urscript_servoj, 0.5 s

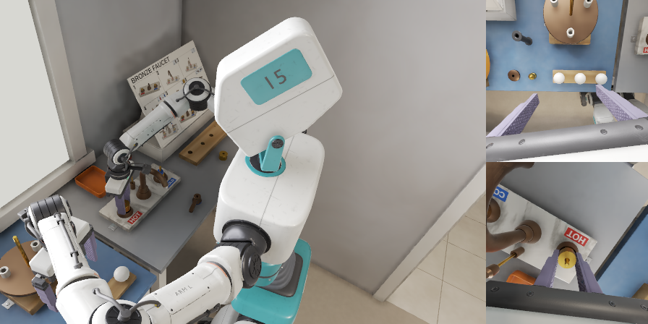R joints 98 5 -120 72 -72 66 50, 509 -16 54, 0 0 -100, -21 98 0, 35. L joints -32 121 35 111 114 -80 36, 405 339 231, 0 0 -100, 0 -100 0, 128. Torso joints 353. Base. Camera -3 649 1087, 14 -71 -69, -94 -32 14
servoj([1.7126, 0.0820, -2.0865, 1.2590, -1.2614, 1.1442, 0.8659]) # right
rq_move(185) # right
servoj([-0.5594, 2.1167, 0.6147, 1.9362, 1.9943, -1.3974, 0.6370]) # left
rq_move(0) # left
set_torso([0.353])
set_base([0.000, 0.000, 0.0000])

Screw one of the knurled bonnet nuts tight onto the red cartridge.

servoj([1.7678, 0.0484, -2.1853, 1.2655, -1.1605, 1.0793, 1.8612]) # right
rq_move(255) # right
servoj([-0.5609, 2.1157, 0.6135, 1.9388, 1.9918, -1.3947, 0.6387]) # left
set_torso([0.354])
set_base([0.000, 0.000, -0.0003])
